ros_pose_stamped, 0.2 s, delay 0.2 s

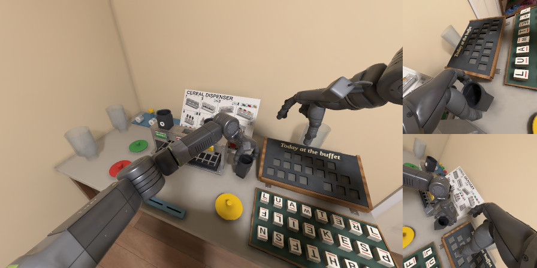R 491 -194 343, 16 5 -99, 92 36 17, 89, tips 15 -6 125, 24 98 126, 6 99 126, -10 40 66, -22 39 59. L 592 -111 102, -1 0 -100, -50 87 0, 73, tips 15 -1 125, 24 -89 125, 6 -90 125, -10 -40 66, -22 -39 59. Base. Head 8 32. Camera 124 10 570, 80 11 -60, 13 -99 -1
right_pose: {position: {x: 0.4912, y: -0.1942, z: 0.3426}, orientation: {x: 0.562, y: 0.823, z: 0.066, w: 0.055}}
right_gripper: {position: 0.0893}
right_thumb: {thumb_x: 0.0151, thumb_y: -0.0057, thumb_z: 0.1246}
right_index: {index_x: 0.0239, index_y: 0.0982, index_z: 0.1260}
right_middle: {middle_x: 0.0059, middle_y: 0.0990, middle_z: 0.1256}
right_ring: {ring_x: -0.0098, ring_y: 0.0403, ring_z: 0.0661}
right_little: {little_x: -0.0216, little_y: 0.0388, little_z: 0.0591}
left_pose: {position: {x: 0.5922, y: -0.1107, z: 0.1017}, orientation: {x: 0.257, y: -0.967, z: 0.000, w: 0.003}}
left_gripper: {position: 0.0734}
left_thumb: {thumb_x: 0.0154, thumb_y: -0.0010, thumb_z: 0.1248}
left_index: {index_x: 0.0238, index_y: -0.0886, index_z: 0.1254}
left_middle: {middle_x: 0.0058, middle_y: -0.0902, middle_z: 0.1255}
left_ring: {ring_x: -0.0098, ring_y: -0.0400, ring_z: 0.0658}
left_little: {little_x: -0.0217, little_y: -0.0391, little_z: 0.0595}
base: {forward: 0.0000, left: 0.0000, turn_left: 0.000}
head: {pan: 0.132, tilt: 0.555}

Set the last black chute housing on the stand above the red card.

right_pose: {position: {x: 0.4909, y: -0.1943, z: 0.3429}, orientation: {x: 0.562, y: 0.823, z: 0.066, w: 0.055}}
right_thumb: {thumb_x: 0.0152, thumb_y: -0.0056, thumb_z: 0.1246}
right_index: {index_x: 0.0239, index_y: 0.0991, index_z: 0.1259}
right_middle: {middle_x: 0.0058, middle_y: 0.0996, middle_z: 0.1256}
right_ring: {ring_x: -0.0099, ring_y: 0.0405, ring_z: 0.0660}
right_little: {little_x: -0.0214, little_y: 0.0388, little_z: 0.0591}
left_pose: {position: {x: 0.5922, y: -0.1115, z: 0.1003}, orientation: {x: 0.256, y: -0.967, z: 0.000, w: 0.002}}
left_gripper: {position: 0.0613}
left_thumb: {thumb_x: 0.0154, thumb_y: -0.0059, thumb_z: 0.1248}
left_index: {index_x: 0.0238, index_y: -0.0806, index_z: 0.1254}
left_middle: {middle_x: 0.0068, middle_y: -0.0818, middle_z: 0.1255}
left_ring: {ring_x: -0.0098, ring_y: -0.0399, ring_z: 0.0659}
left_little: {little_x: -0.0215, little_y: -0.0391, little_z: 0.0596}
base: {forward: 0.0001, left: 0.0000, turn_left: 0.000}
